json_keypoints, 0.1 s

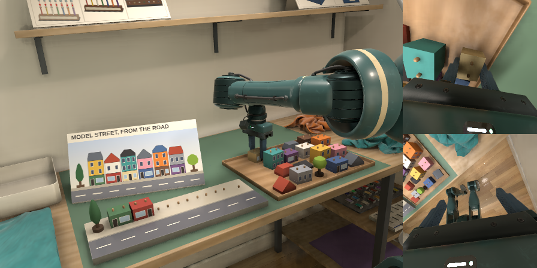R 346 -262 1098, 1 12 -99, -12 -99 -12, 110. L 541 262 810, 0 1 -100, 90 44 0, 43. Base. Camera -556 619 1290, 94 -13 -32, -16 -98 -7
{"right": {"points": [345.7, -276.4, 1217.1, 354.1, -197.7, 1105.9, 338.8, -325.9, 1090.1]}, "left": {"points": [541.9, 260.8, 930.4, 569.7, 275.4, 810.4, 513.3, 247.8, 810.4]}, "base": [0.0, 0.0, 0.000]}

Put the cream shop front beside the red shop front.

{"left": {"points": [541.7, 260.9, 936.9, 565.2, 273.2, 816.9, 517.7, 250.0, 816.9]}}
